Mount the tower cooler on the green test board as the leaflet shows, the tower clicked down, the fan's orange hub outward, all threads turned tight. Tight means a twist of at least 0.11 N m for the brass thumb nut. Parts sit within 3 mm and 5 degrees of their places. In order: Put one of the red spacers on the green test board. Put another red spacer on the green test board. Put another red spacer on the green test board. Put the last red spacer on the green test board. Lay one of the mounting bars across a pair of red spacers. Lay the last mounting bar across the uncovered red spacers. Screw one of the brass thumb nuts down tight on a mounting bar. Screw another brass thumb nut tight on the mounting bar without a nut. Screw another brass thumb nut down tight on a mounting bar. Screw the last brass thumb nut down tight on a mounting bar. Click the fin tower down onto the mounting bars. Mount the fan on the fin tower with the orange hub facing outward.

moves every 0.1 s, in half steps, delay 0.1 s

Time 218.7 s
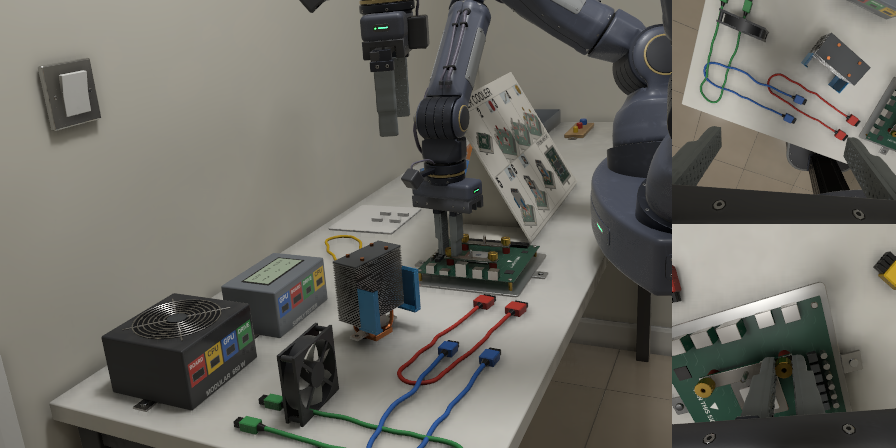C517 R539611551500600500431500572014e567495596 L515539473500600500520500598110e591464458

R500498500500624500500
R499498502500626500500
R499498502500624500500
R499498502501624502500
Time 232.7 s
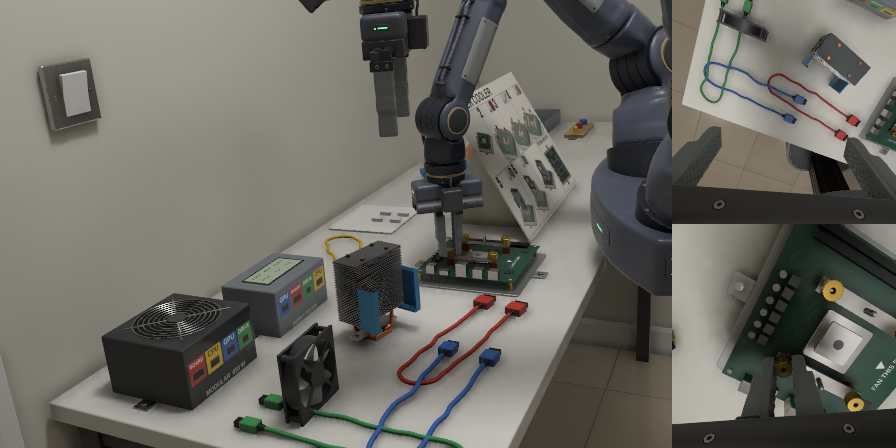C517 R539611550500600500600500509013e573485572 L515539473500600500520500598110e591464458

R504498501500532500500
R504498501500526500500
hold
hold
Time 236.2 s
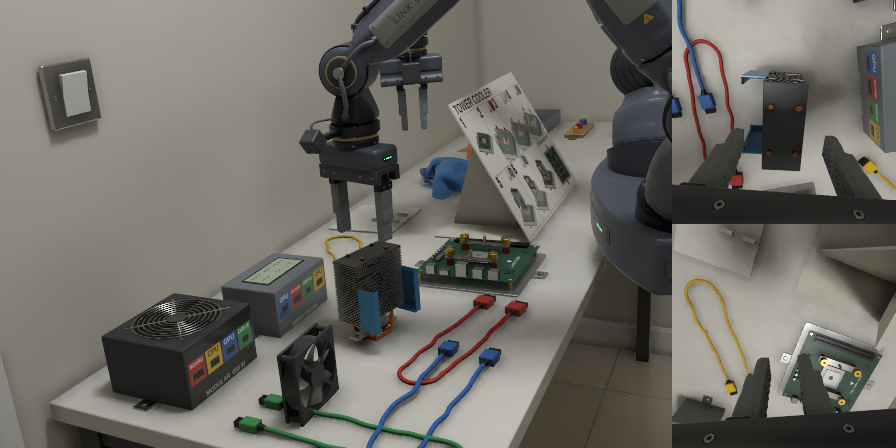C517 R531564592500600500600500494023e600468598 L503583502500600500430500571070e562476483

hold
L502514499
L502530501
L504554501500498500500
L504570501
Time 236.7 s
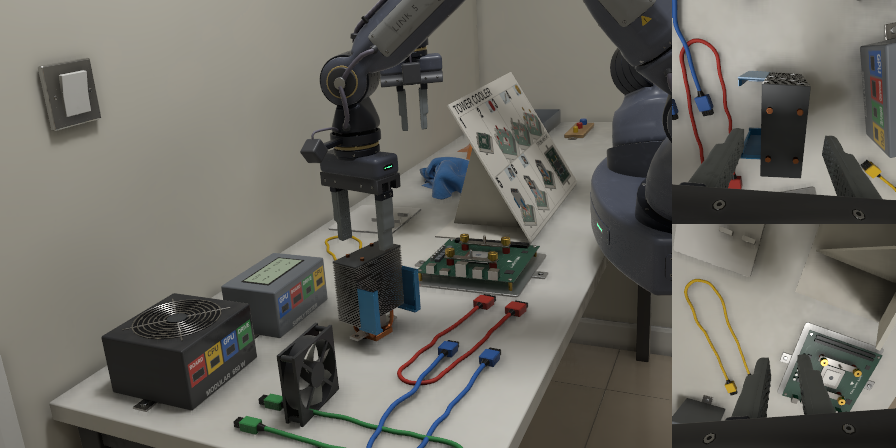C517 R531564592500600500600500494023e600468598 L503587502500600500430500571070e561477484

L504580499500496500500
L502578499
L504562501
L504542501
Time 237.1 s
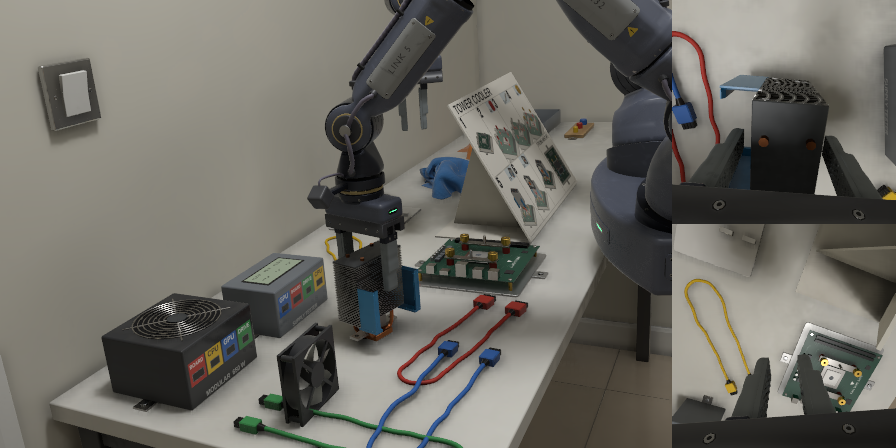C517 R531564592500600500600500494023e600468598 L503603502500600500428500570070e554484487

L502520499
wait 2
L502498499500500500460
L502498499500500500460
L502498499500500500460
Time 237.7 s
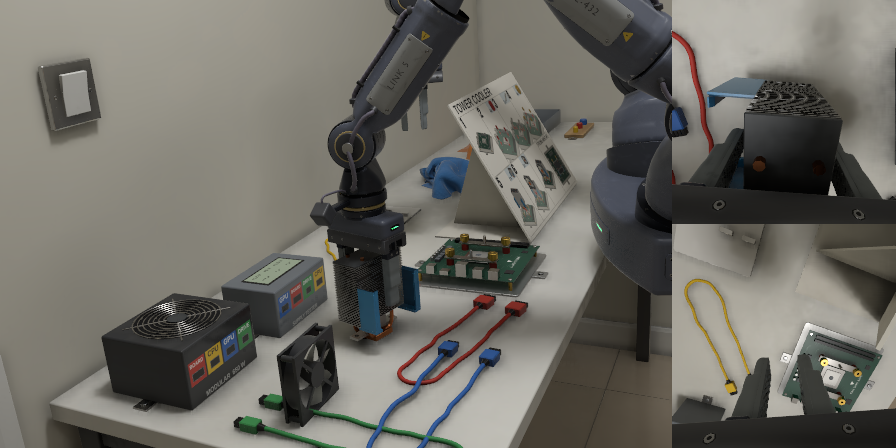C517 R531564592500600500600500494023e600468598 L503607502500600500428500570070e551487488

hold
L502498499500500500460
L502498499500500500460
L502498499500500500460
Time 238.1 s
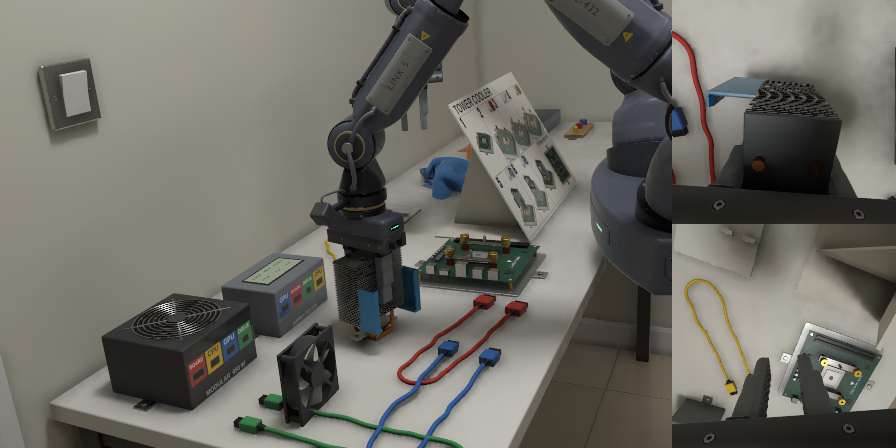C517 R531564592500600500600500494023e600468598 L503607502500600500428500570043e551487488

L502498499500500500490
L502498499500500500490
L502498499500500500490
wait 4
R505498519 L502484499
R510498545 L502462499
R518498582 L502430501
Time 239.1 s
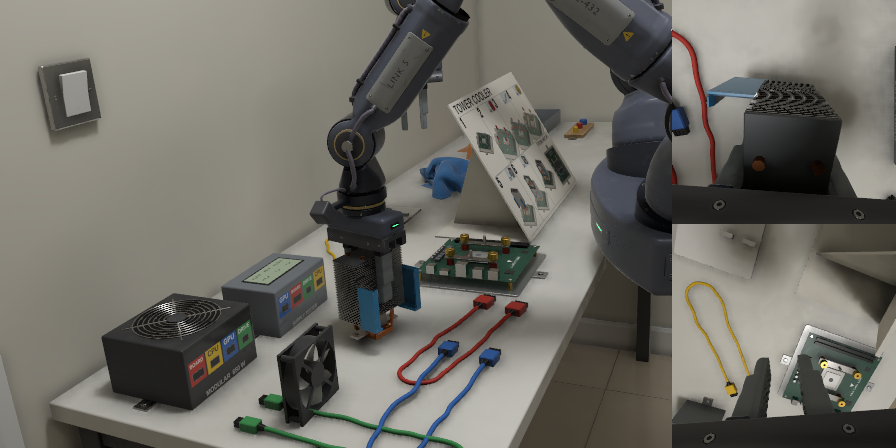C517 R531564595500600500600500494023e600468599 L503605502500600500428500570043e551487488

R525498609 L503404503
R529500629 L511400510500498500500
R527500621 L522420521500496500500
R522500598 L543450542500492500500
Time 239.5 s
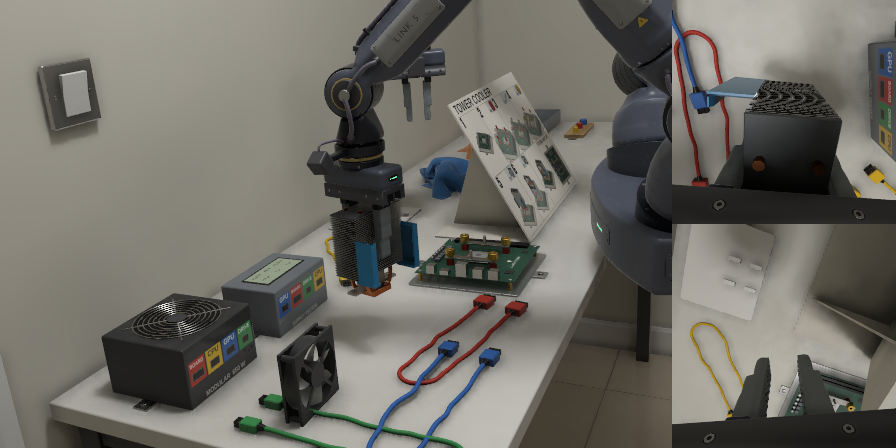C517 R536564618500600499600500494023e604468605 L505588503500600500428500569043e560478485

R515498562 L561478564500490500500
R508498531 L573494578500490500500
L576498581500488500500
L578500581500488500500
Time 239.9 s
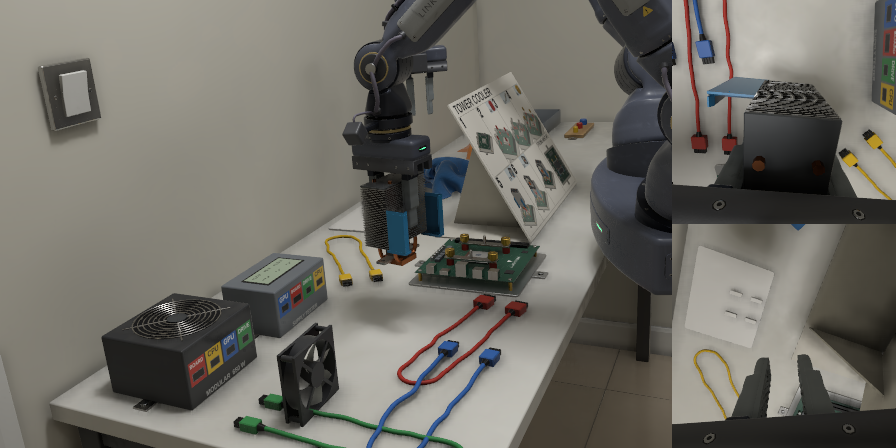C517 R538564629500600499600500494023e605470609 L517584517500600500423500564043e568472490

L580502582500488500500
L580500582500488500500
L580500580500488500500
L578500581502488499500
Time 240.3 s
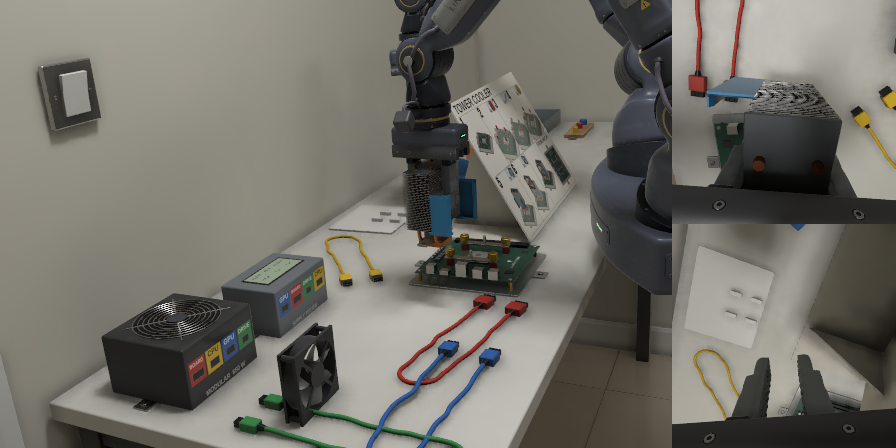C517 R538564629500600500600500494023e605470609 L533584535500600500418500557043e576470500

L577502579502488499500
L572508574500488500500
L557518559500490500500
L538526540
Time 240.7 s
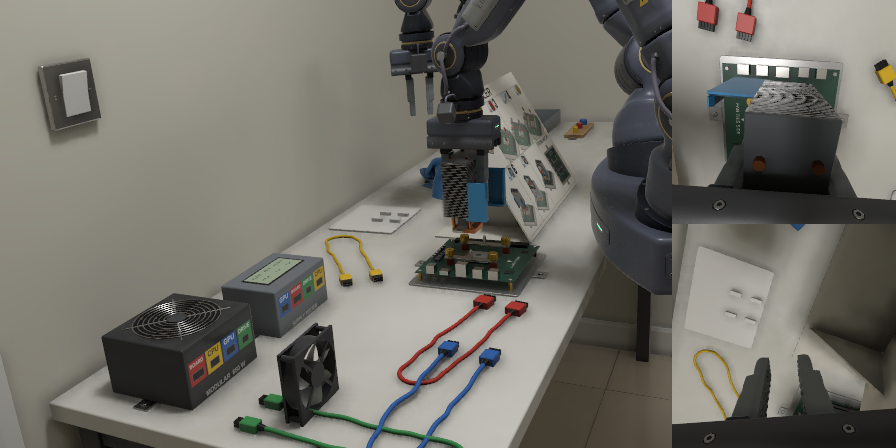C517 R538564629500600500600500494023e605470609 L548586550500600499413500549043e584470510

L519530518
R501498498 L507520502
hold
L501496498
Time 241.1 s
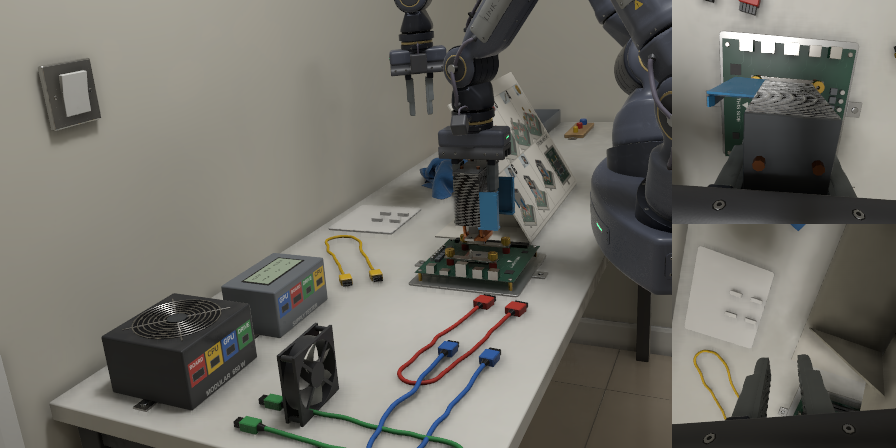C517 R538564629500600500600500494023e605470609 L552592554500600500412500548043e585473517

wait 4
L499496496
R501498496
hold
hold
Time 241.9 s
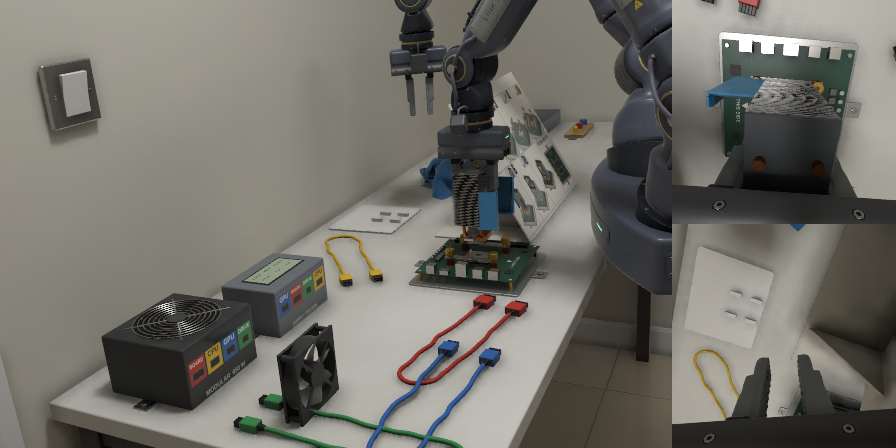C517 R538564629500600500600500494023e605470609 L552592554500600500412500548043e585473516

hold
L503500497
L503504497500498500500
L501508498
L502508499
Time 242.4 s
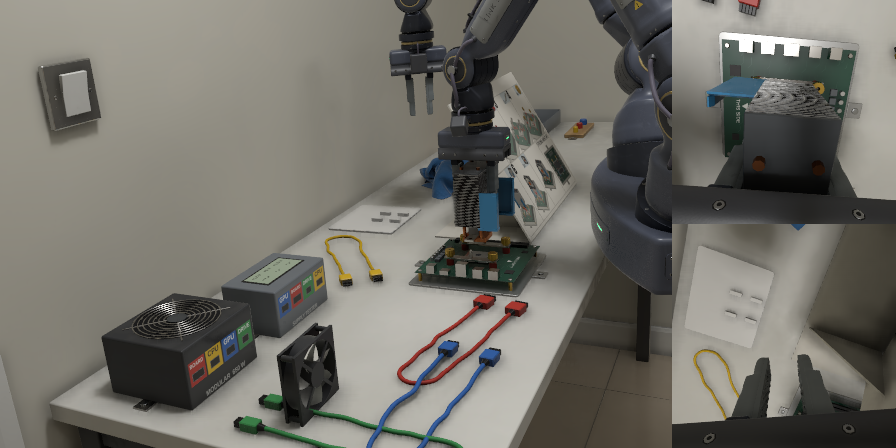C517 R538564629500600500600500494023e605470609 L552592554500600500412500548043e585473517

L502508499
L501508498
L501508498
L501508498
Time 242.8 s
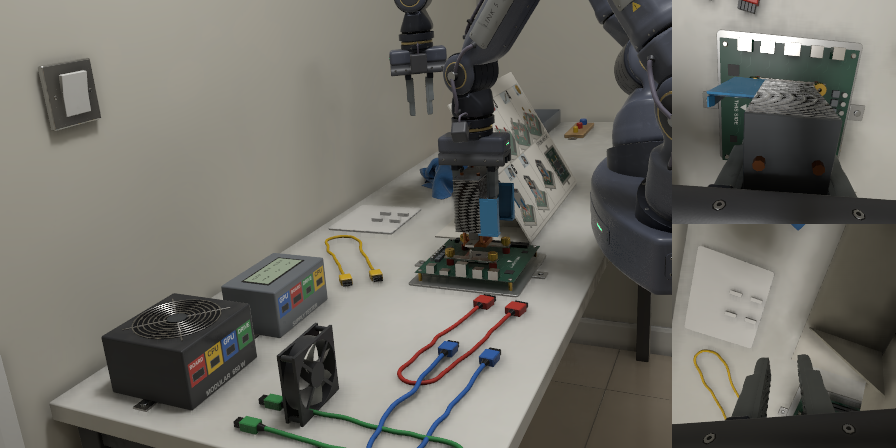C517 R538564629500600500600500494023e605470609 L552595554500600500412500548043e584474518

L501508498
L501510498
L501510498
L501508498
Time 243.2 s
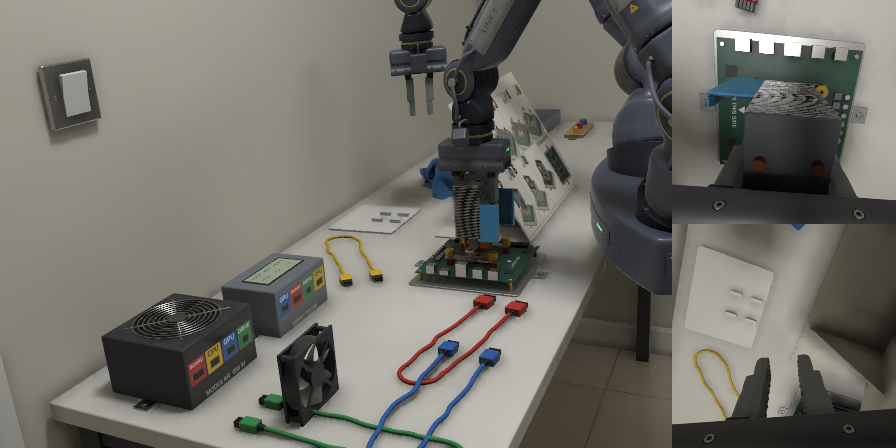C517 R538564629500600500600500494023e605470609 L552597554500600500412500548043e583475520

L501508498
L501504498
L501500498
hold
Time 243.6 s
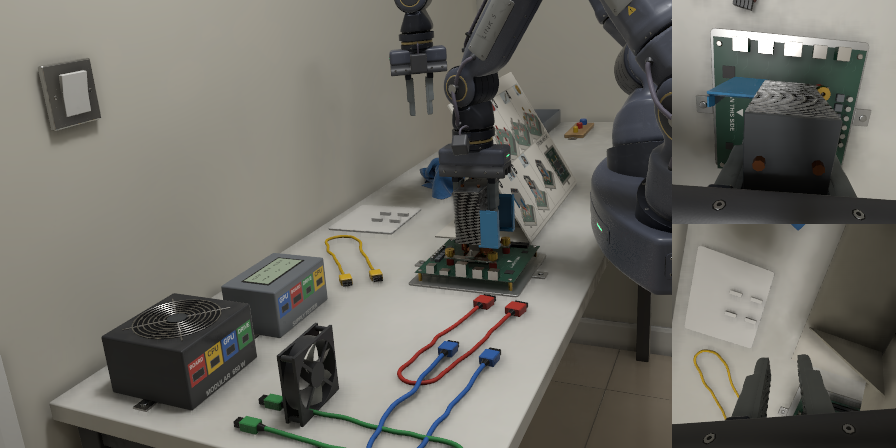C517 R538564629500600500600500494023e605470609 L552599554500600500412500548043e582477521

hold
L501504498
L501508498
L501514498
L501518498
L501524498
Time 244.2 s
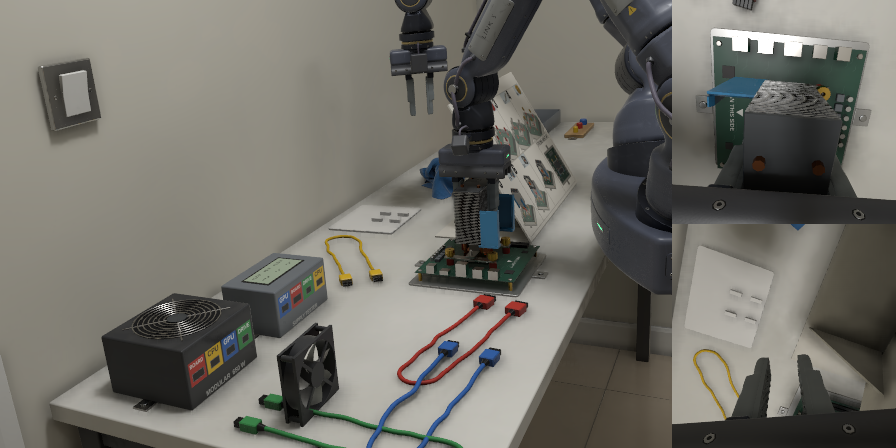C517 R538564629500600500600500494023e605470609 L552599554500600500412500548043e582477521

L501528498
L501530498
hold
hold
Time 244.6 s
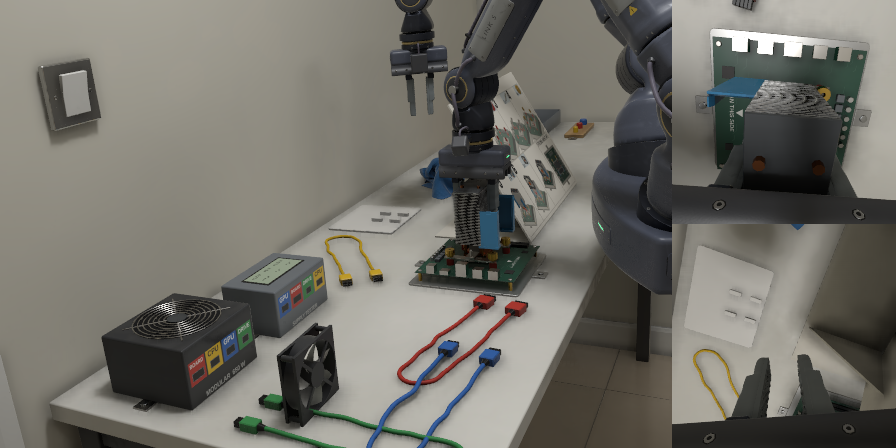C517 R539564629500600500600500494023e605470609 L552600554500600500412500548043e582477521

L501518498
L501510498
L501502498
L501494498
L501492498
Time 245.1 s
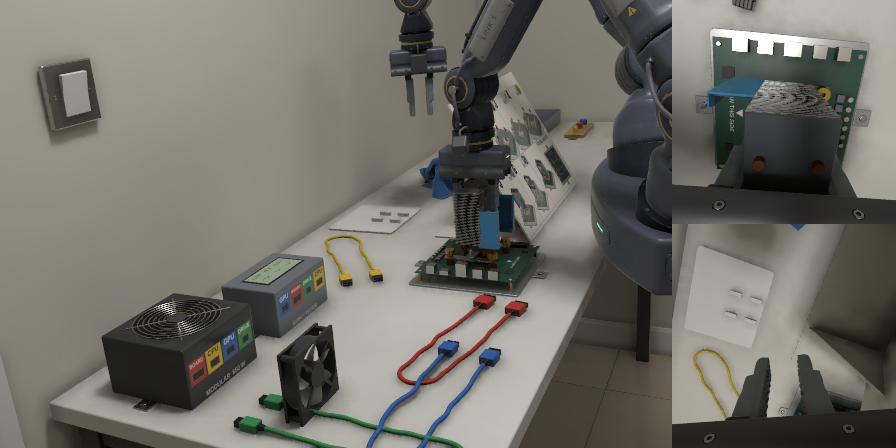C517 R538564629500600500600500494023e605470609 L552600554500600500412500548043e582477521

R503496497
hold
hold
L502496499500500500518
L502498499
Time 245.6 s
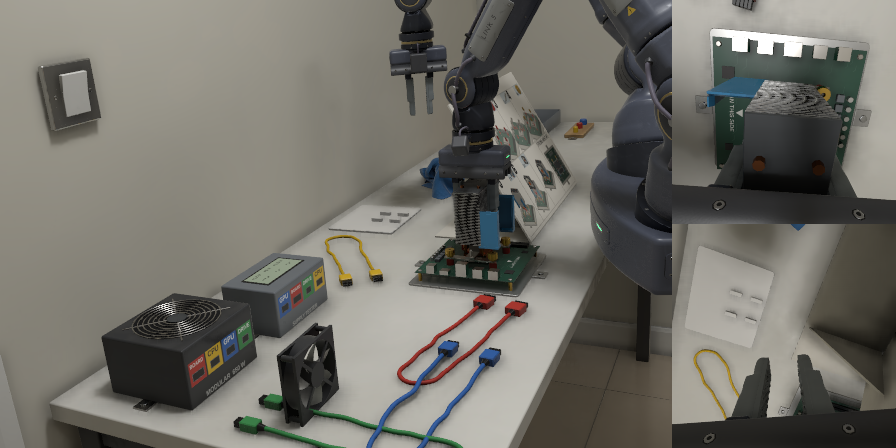C517 R538564629500600500600500494023e605470609 L552600554500600500412500548043e582477521

hold
hold
hold
hold
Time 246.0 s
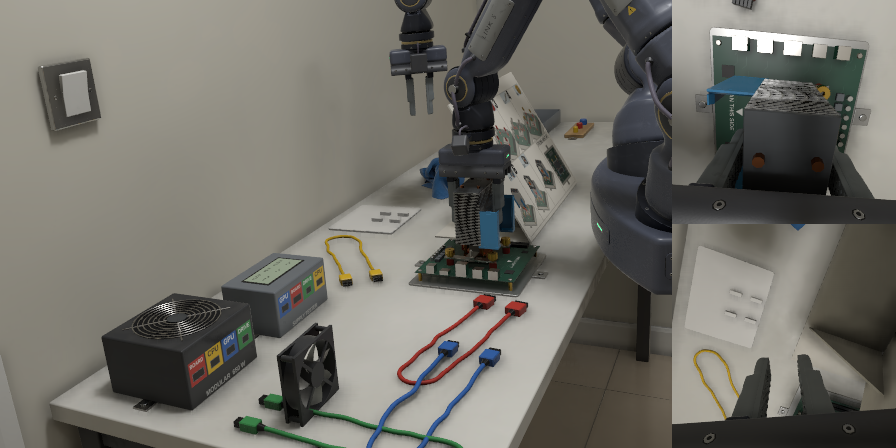C517 R538564629500600500600500494023e605469609 L552600555500600500412500548061e582477521

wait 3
L501484498
L501464498500500500540
L501432498500500500540
L500410494500498500540
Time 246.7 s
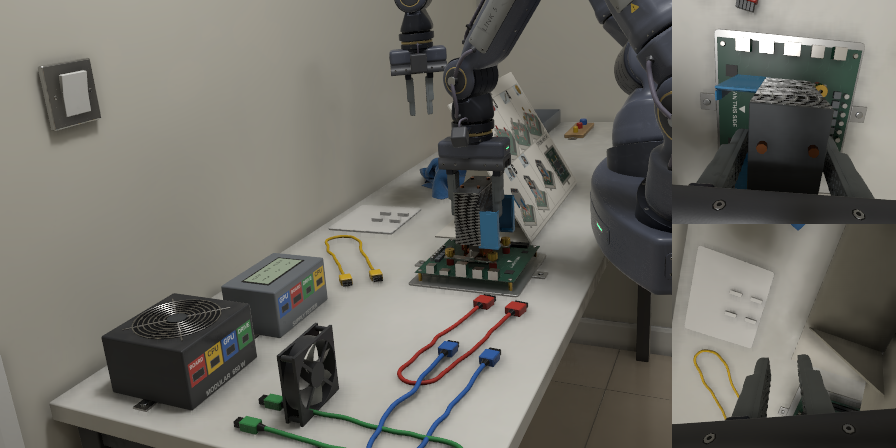C517 R538564629500600500600500494023e605470609 L552595554500600500412500547061e584475519

L491416484500492500540
L479438466500486500534
L459468441500474500500e490486455
L444496416500462500500
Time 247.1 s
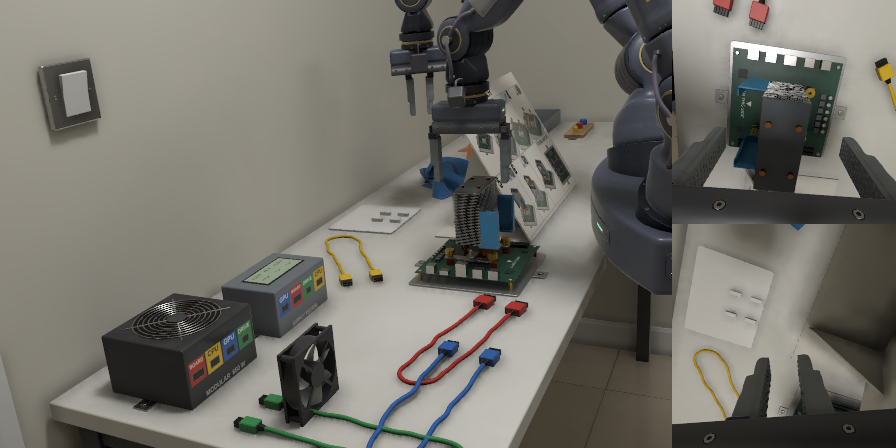C517 R538564629500600500600500494023e605470609 L549579550500600500409500541101e589468509

L435512404500456500500
L431514398500454500500
L431514396500454500500
L431514398500454500500
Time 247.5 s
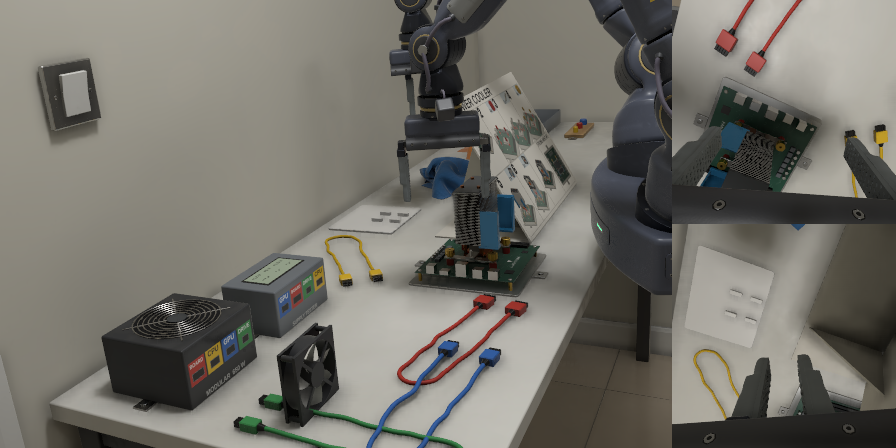C517 R538564629500600500600500494023e605470609 L535581530500600500401500511110e583467502

L429514399498454501500
L431514398498454501500
L432514400501456502500
L431514398501454502500
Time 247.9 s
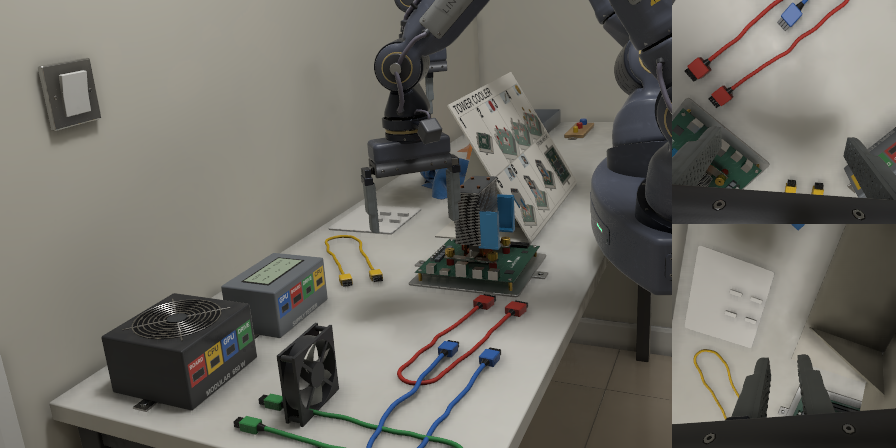C517 R538564629500600500600500494023e605470609 L520584510501600500403501477110e575470497

L432514400500454500500
L429514399498454501500
L430514401498456501500
L429514399501454502500
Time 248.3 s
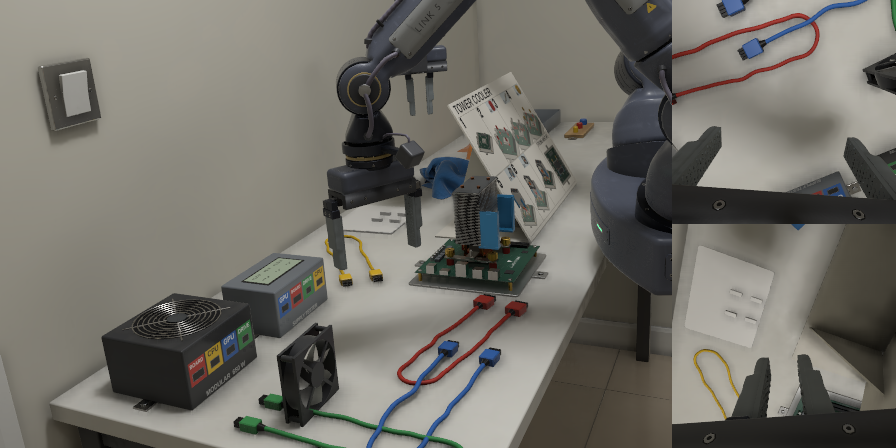C517 R538564629500600500600500494023e605470609 L505588489500600500415500447110e565475492

L431514398501454502500
L432514400500454500500
L433514404500456500500
L439512413499460502500
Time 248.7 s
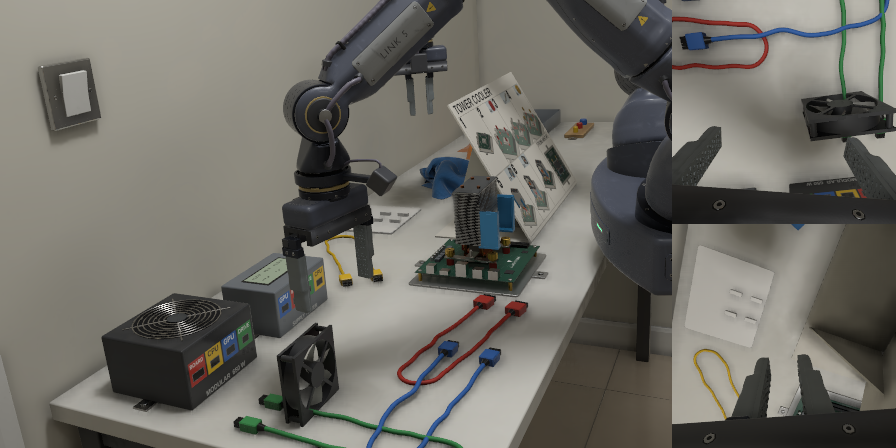C517 R538564629500600500600500494023e605470609 L490591468501600500437501422110e553485486

L455508431499470502500
L472504458500480500500
L488502480500490500500
hold
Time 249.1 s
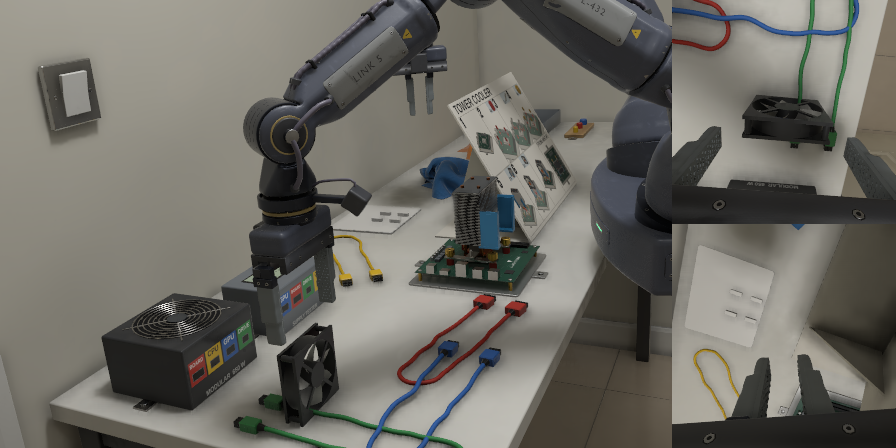C517 R538564629500600500600500494023e605470609 L482593456501600500454501411110e545494481

hold
hold
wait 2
L502498501
hold
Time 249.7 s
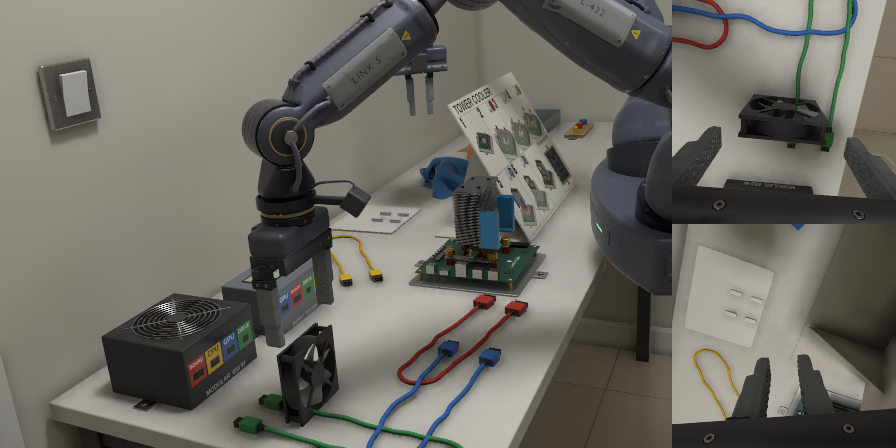C517 R538564629500600500600500494023e605470609 L482593456500600500454500411110e545495480

L502498501
hold
hold
L502510499
L502524499
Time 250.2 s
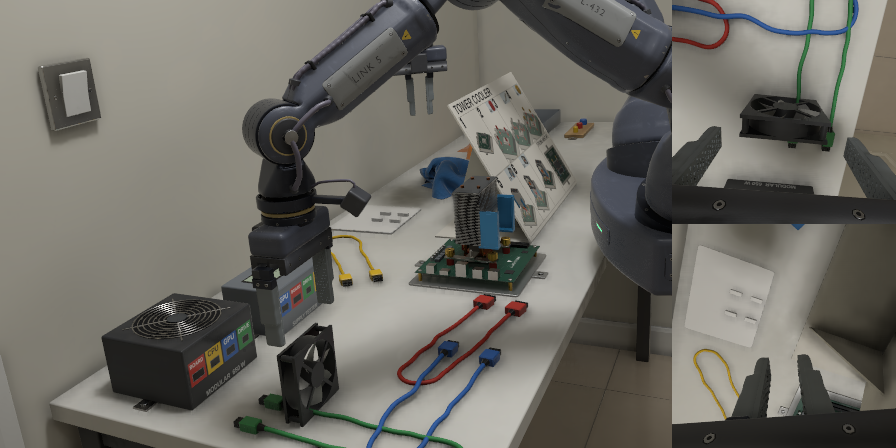C517 R538564629500600500600500494023e605470609 L482593456500600500454500411110e545494481

L504544499500502500500
L504554499500504500500
L504550499
L504532499501502502500
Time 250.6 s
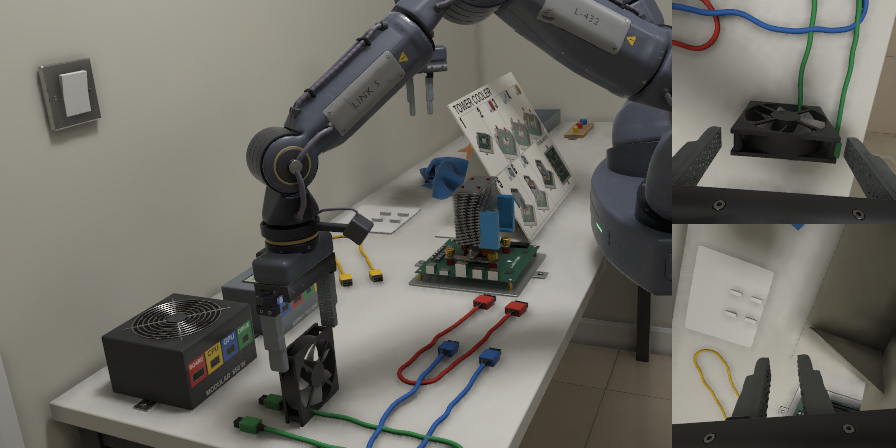C517 R538564629500600500600500494023e605470609 L482602456501600500452500412110e542498480

L504514499
hold
hold
L500498500500500500479
hold
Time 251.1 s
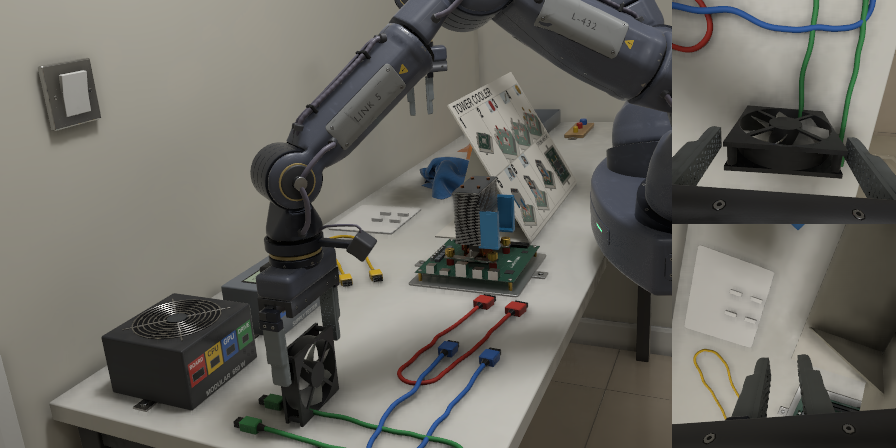C517 R538564629500600500600500494023e605470609 L482605456500600500452500412110e541500480

hold
hold
hold
L504498499500500500495
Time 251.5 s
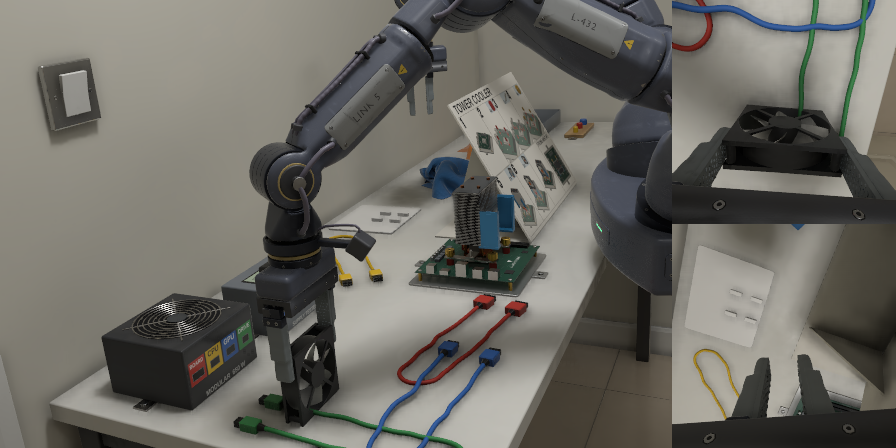C517 R538564629500600500600500494023e605470609 L482605456500600500452500412091e541501480

hold
hold
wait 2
L501482502
L501464502
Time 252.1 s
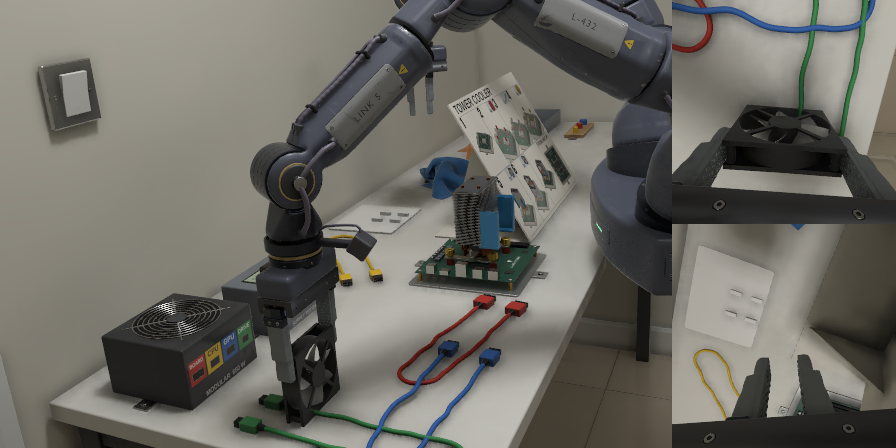C517 R538564629500600500600500494023e605470609 L482605456500600500452500412091e541501480

L502454499
L502458499
L502474499
hold
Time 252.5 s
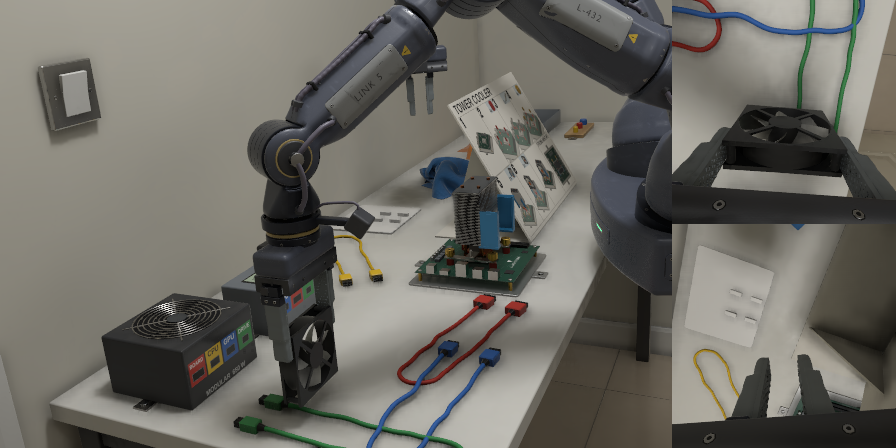C517 R538564629500600500600500494023e605470609 L482598456500600500452500412091e543496480

hold
L502498499
L502496499
L502482499
L504464501
